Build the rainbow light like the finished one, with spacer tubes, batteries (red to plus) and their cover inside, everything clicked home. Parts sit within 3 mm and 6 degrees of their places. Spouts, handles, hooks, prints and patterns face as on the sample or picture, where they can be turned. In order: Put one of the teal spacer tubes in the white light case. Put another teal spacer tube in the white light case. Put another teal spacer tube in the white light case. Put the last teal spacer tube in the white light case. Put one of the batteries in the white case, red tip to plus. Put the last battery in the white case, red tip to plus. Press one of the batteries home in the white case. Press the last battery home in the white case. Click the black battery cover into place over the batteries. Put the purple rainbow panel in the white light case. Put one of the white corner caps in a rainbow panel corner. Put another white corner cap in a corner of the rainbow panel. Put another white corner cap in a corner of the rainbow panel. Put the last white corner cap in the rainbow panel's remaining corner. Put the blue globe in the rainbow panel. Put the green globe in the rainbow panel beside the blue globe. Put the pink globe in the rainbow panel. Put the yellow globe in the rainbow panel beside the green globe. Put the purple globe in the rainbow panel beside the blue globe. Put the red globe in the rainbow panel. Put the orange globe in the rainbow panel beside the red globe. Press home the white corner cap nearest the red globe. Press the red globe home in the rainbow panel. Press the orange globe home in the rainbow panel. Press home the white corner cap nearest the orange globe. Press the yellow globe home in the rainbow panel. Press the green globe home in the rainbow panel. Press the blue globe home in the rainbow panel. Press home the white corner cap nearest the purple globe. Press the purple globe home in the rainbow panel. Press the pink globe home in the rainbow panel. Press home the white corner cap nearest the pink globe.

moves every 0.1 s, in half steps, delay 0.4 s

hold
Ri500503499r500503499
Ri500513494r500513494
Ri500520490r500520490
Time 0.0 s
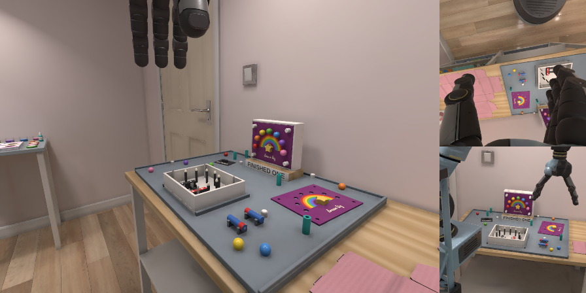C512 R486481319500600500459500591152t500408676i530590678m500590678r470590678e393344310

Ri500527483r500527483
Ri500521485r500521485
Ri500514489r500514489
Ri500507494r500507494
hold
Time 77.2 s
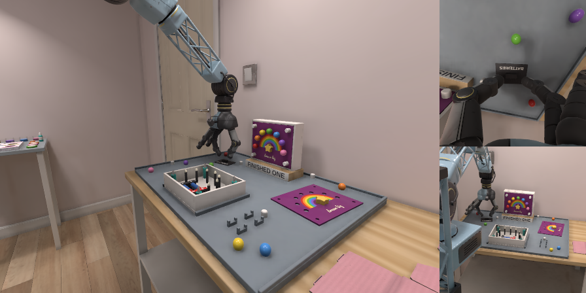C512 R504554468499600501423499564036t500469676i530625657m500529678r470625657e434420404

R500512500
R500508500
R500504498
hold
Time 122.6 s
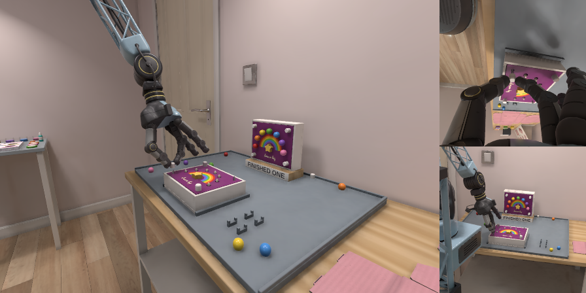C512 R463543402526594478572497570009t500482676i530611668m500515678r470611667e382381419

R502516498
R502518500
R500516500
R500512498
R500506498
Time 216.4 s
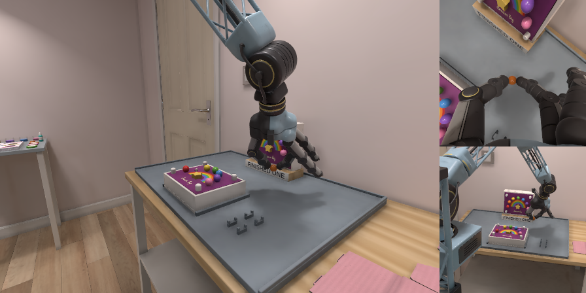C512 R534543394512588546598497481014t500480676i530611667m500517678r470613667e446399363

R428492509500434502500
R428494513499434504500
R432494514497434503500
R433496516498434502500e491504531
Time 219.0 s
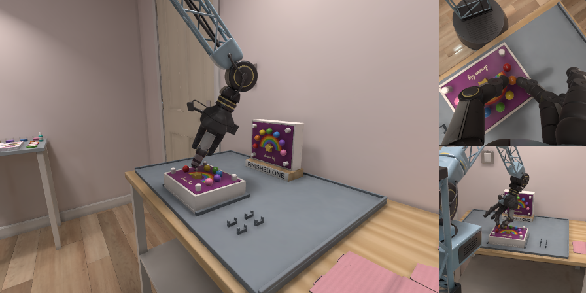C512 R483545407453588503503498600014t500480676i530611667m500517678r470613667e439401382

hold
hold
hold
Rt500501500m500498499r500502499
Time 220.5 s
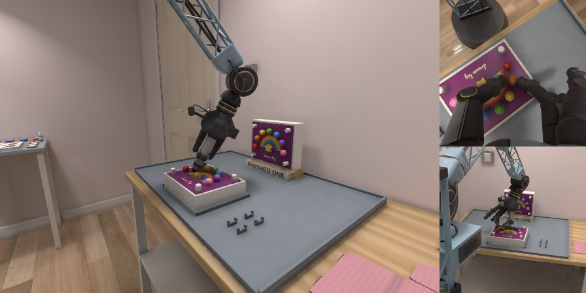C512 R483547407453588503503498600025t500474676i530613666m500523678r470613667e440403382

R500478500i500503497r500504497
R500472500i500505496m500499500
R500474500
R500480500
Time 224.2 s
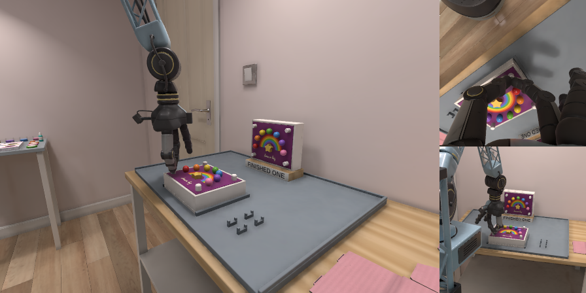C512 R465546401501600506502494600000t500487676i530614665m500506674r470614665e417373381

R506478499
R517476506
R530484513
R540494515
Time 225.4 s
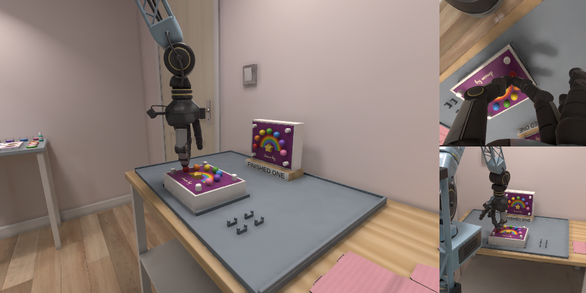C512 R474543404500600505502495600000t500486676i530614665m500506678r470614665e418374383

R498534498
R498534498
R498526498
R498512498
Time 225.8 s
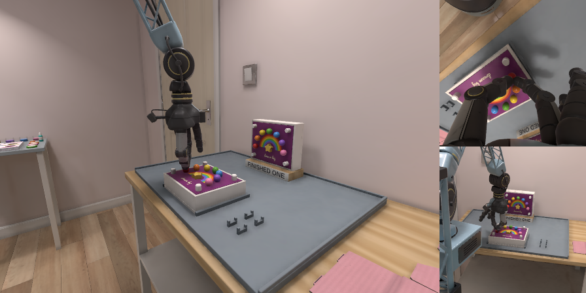C512 R474545404501600506502494600000t500489675i530614665m500510678r470614665e420376384

R498498498
R498486498
R504478501
R515476505
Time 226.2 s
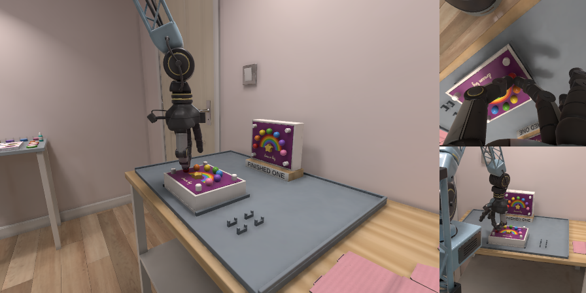C512 R474545404501600506502494600000t500489675i530614665m500511679r470614665e419376383

R527484510m500495498
R536494514
R534504512
R523510509
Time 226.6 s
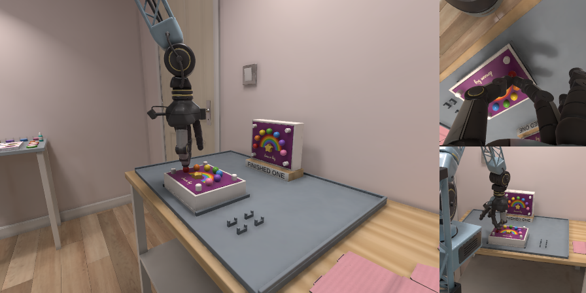C512 R474542404500600505502495600000t500488676i530614665m500508679r470614665e418375383

R511516504
R504522501e510516508
R500528498e512518509
R498532500e515520507
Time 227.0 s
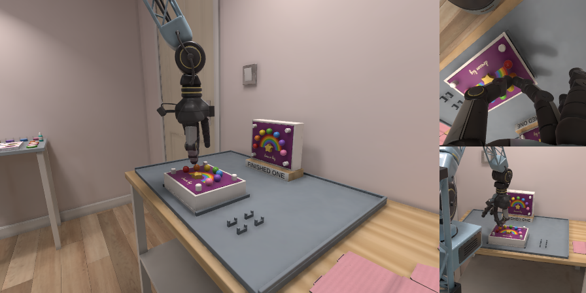C512 R481542407500600505502495600000t500488676i530614665m500508679r470614665e419376384

R499536496e517524506
R498534498
R498534498m500492498
hold
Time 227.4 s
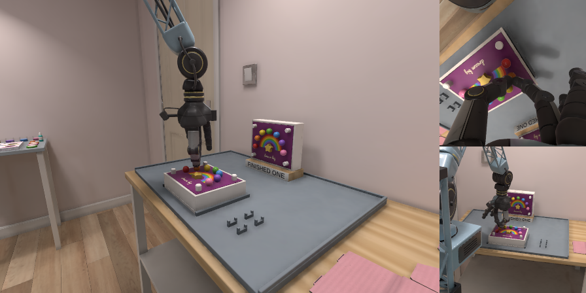C512 R482545408501600506502494600000t500488676i530614665m500509678r470614665e422380386

R498526498
R498512498
R498498498
R498486498
R503478505
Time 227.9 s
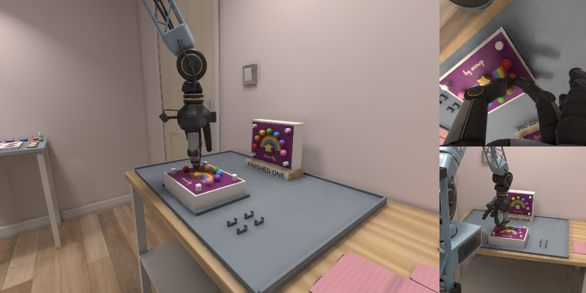C512 R482545407501600506502494600000t500489674i530614665m500511678r470614665e422380385

R512478519
R521484537m500495498
R527494547
R525502544
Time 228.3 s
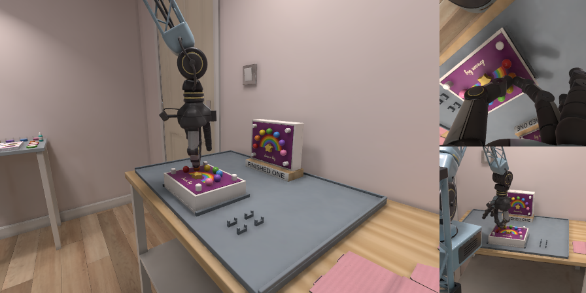C512 R481544407500600505502495600000t500488676i530614665m500508679r470614665e420378385

R516510530
R509518514
R503524505
R500530502
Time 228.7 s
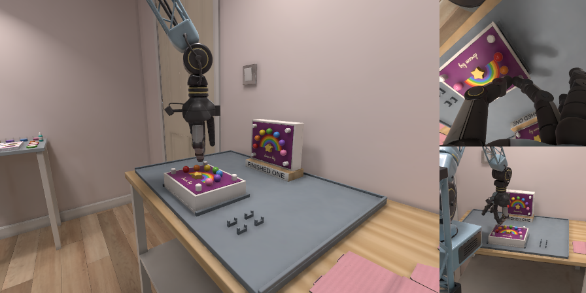C512 R486541415500600505503495600000t500488676i530614665m500508679r470614665e420381389

R498536500e514524509
R499540496t500501499m500497499e514526509
R499542496t500502499m500497500e514526509
R499542496e515526507
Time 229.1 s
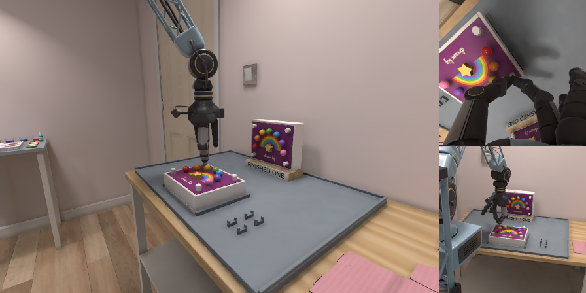C512 R488544418500600505502495600000t500488676i530614665m500507678r470614665e422384391

Re513524507
R497532493
R497516493
R499500494
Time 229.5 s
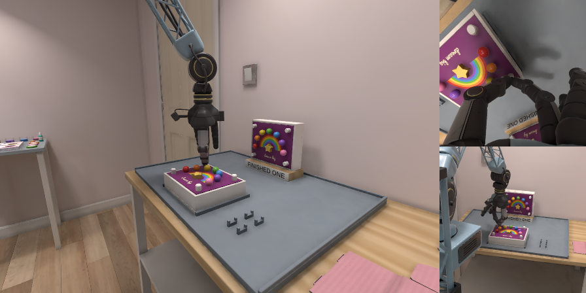C512 R488546418501600506502494600000t500486676i530614665m500505674r470614665e422385391

R499486496
R498480498
hold
hold
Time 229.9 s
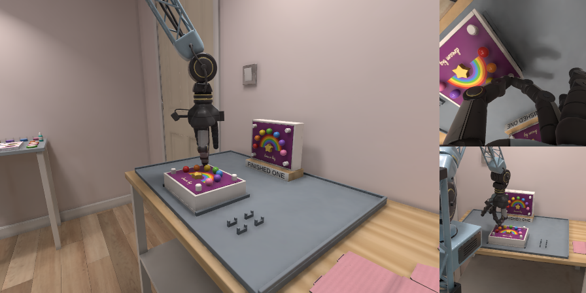C512 R488545418500600506502494600000t500486676i530614665m500506676r470614665e422384391

hold
R503494484t500504499
R507488467
R511490449
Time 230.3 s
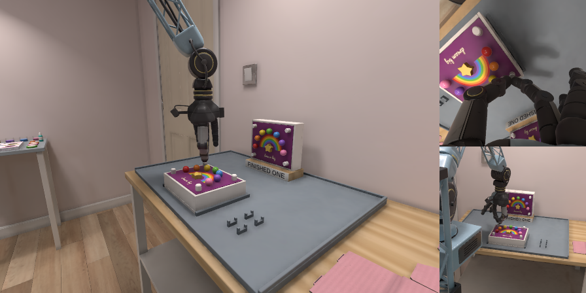C512 R487542418500600505502495600000t500486676i530614665m500506678r470614665e420383390

R512498445e512492474
R509508457
R505512475
R502520490
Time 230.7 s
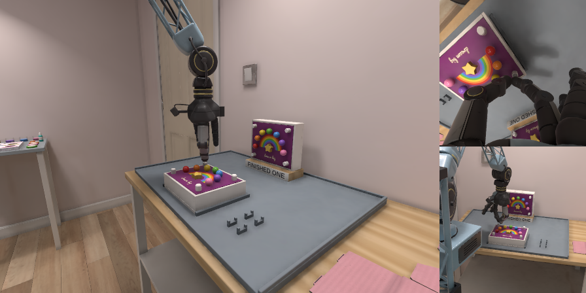C512 R488541413500600505502495600000t500487676i530614665m500506678r470614665e421381387

R501526496t500503499m500497499
R500530500
R498536498
R499538496
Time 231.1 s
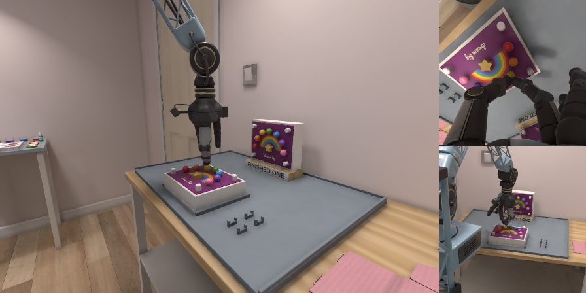C512 R490542406500600505502495600000t500487676i530614665m500506678r470614665e424381384

R497538495
R499538496m500496502
R499536496m500496502
R499524494
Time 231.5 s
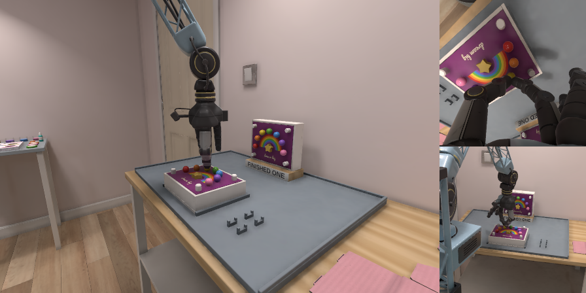C512 R490545407501600506502494600000t500486676i530614665m500506675r470614665e425383384

R499510494
R499498494
R499486494
R508482490
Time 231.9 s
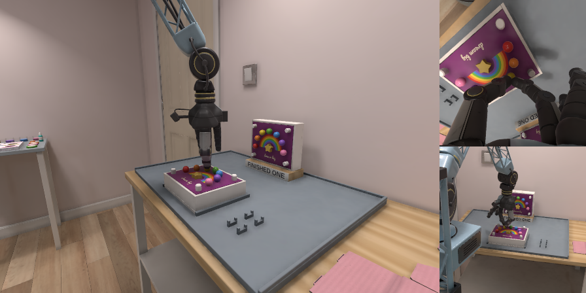C512 R490545407501600506502494600000t500486676i530614665m500506675r470614665e425383384

R517480485m500497499
R527490479
R532498476e514508491
R525506479e515512495
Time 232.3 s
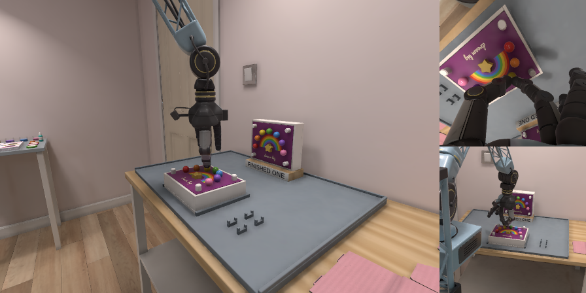C512 R490543406500600505503495600000t500486677i530614665m500506678r470614665e424381383

R513512488e513512499
R505520497e512514501
R500526500e512518503
R500530500e513520505
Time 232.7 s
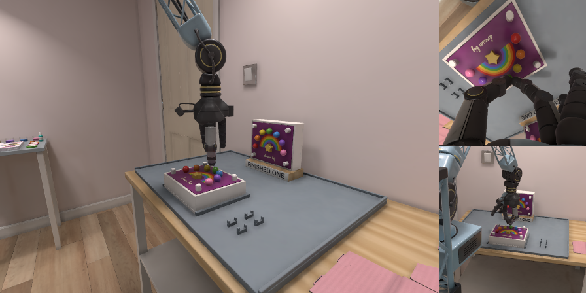C512 R496541401500600505503495600000t500486677i530614665m500506678r470614665e426382381

R499536496m500496499e515522505
R499536494
R499540494
hold
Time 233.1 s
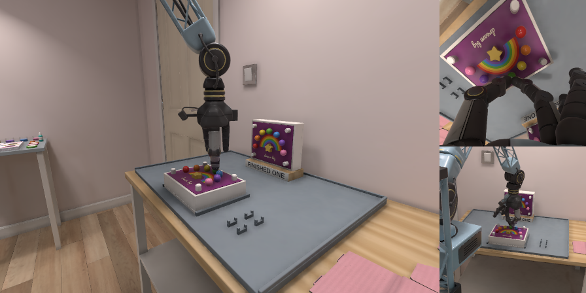C512 R497544401500600506502494600000t500486677i530614665m500507678r470614665e428384381

R499536494
R499524494
R499510494
R499498494
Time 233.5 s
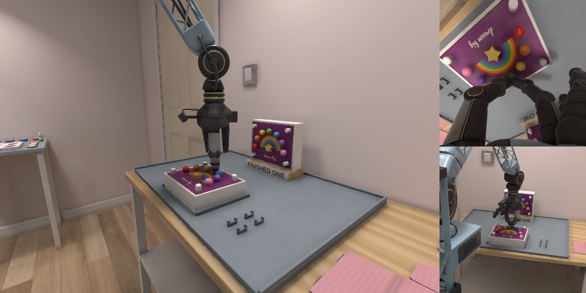C512 R497545401501600506502494600000t500486676i530614665m500507676r470614665e429385381

R500486492
R503482484
R507480477m500497499
R513488468
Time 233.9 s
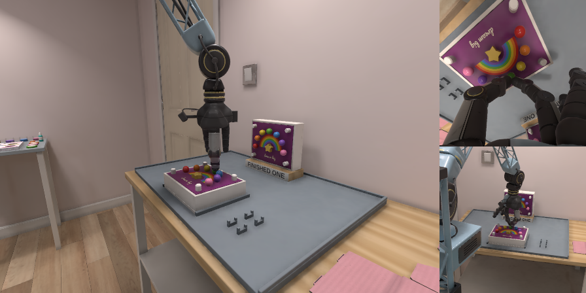C512 R497544401500600506502494600000t500487676i530614665m500507677r470614665e428384381

R516496465
R512506472
R506514483
R501520494
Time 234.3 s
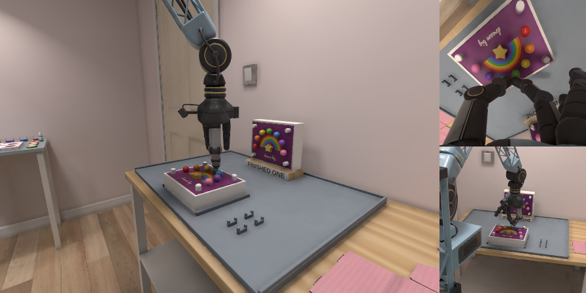C512 R498541397500600505502495600000t500487676i530614665m500506678r470614665e428382378

R500526498
R500530500
R498536498m500497500e514524509
R499538496m500496500e512524509
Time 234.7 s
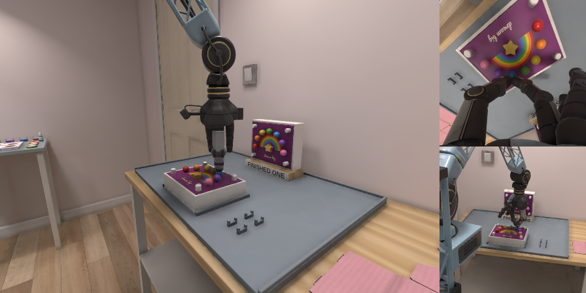C512 R500543393500600505502495600000t500487676i530614665m500506678r470614665e430383376

R499540494e513524507
Re513524505
R499538494
R499526494
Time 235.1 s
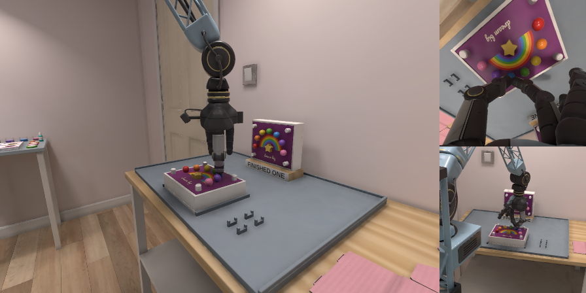C512 R500545393501600506502494600000t500486676i530614665m500506676r470614665e431384376

R499512494
R499498494
R501486494
R513482488
R528482484m500497499
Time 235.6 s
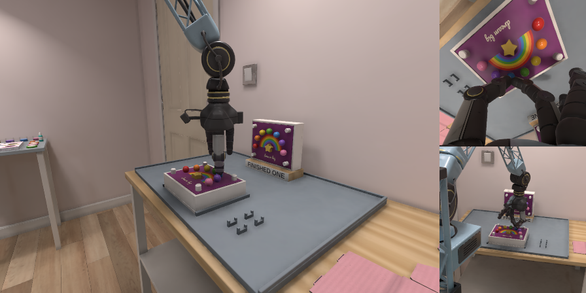C512 R500545393501600506502494600000t500486676i530614665m500506676r470614665e431385376

R542490474
R547498471
R538506477
R523514489
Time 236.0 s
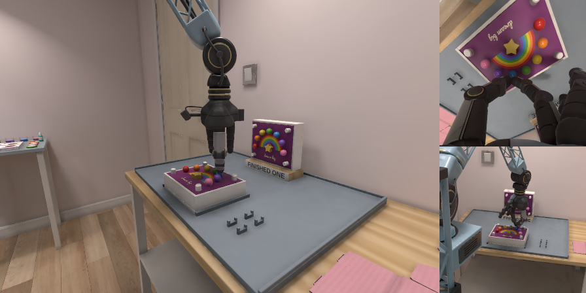C512 R501542391500600505503495600000t500486677i530614665m500506678r470614665e431383375

R509522496
R502530498e510520508
R498534500
R498538500m500497499
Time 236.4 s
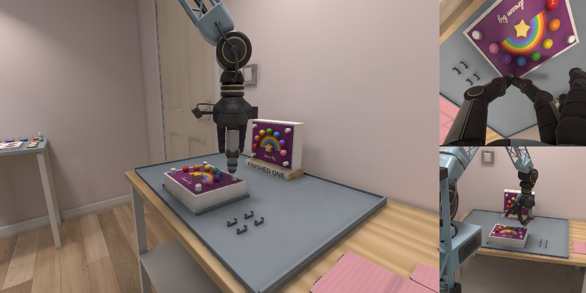C512 R510542387500600505502495600000t500486677i530614665m500506678r470614665e435387372

R499542496m500497500
R499542496m500499501
R499542496
R499540496
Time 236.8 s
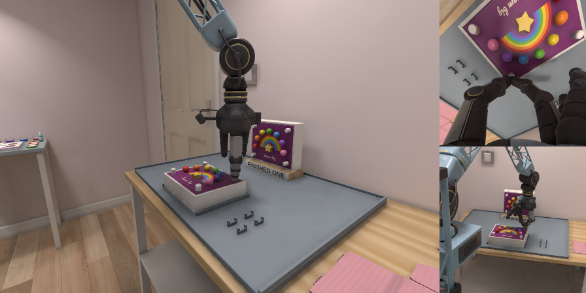C512 R510545387500600506502494600000t500486677i530614665m500505676r470614665e436389373

R499526496m500497503
R498510498
R498494498
R499482496m500498501
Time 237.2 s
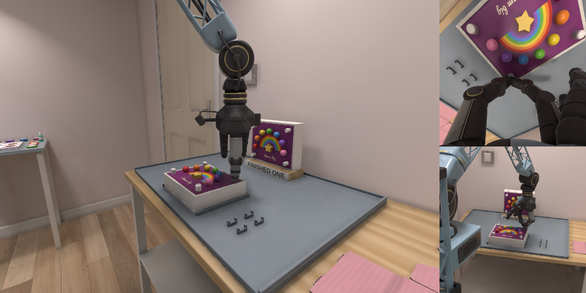C512 R510546387501600506502494600000t500486676i530614665m500505674r470614665e437390373

R498484498
hold
hold
hold
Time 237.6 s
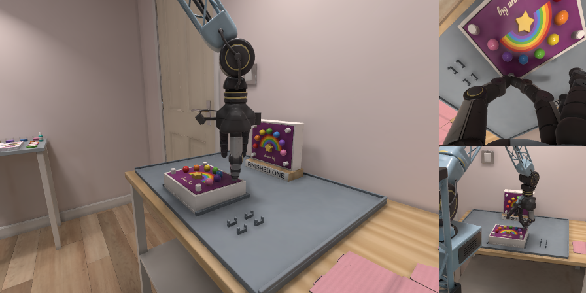C512 R510544387500600505502495600000t500486677i530614665m500505677r470614665e435388372

hold
R484492497
R467488493
R451490489
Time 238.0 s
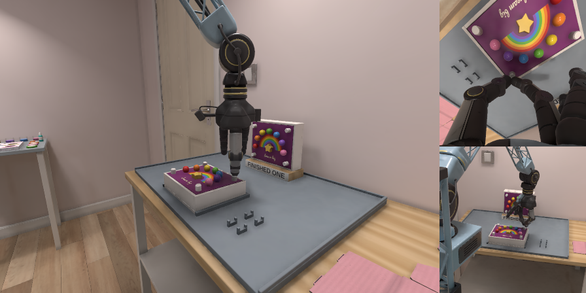C512 R510543387500600505502495600000t500486677i530614665m500506677r470614665e435387372

R447496489
R457506491
R475512494e495496505
R490522498m500498499
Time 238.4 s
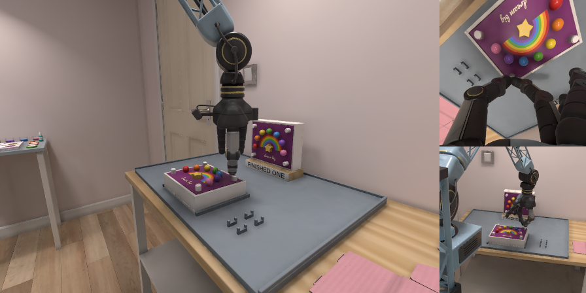C512 R507542386500600505502495600000t500486677i530614665m500506677r470614665e433385372

R498528500
R500530500
R499536496
R499538496m500496500
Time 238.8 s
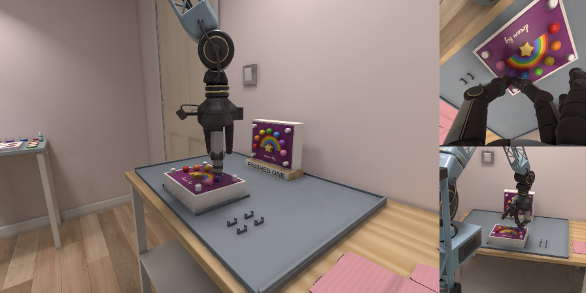C512 R499543384501600505502495600000t500486677i530614665m500506677r470614665e431381371

R499538496
R499538496
R499536494m500496502
R499524494
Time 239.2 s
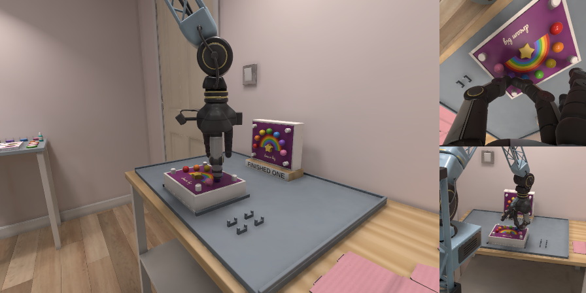C512 R498545385501600506502494600000t500486676i530614665m500506675r470614665e432383371

R499510494
R499498496
R497486493
R492482488
R486482481m500497499
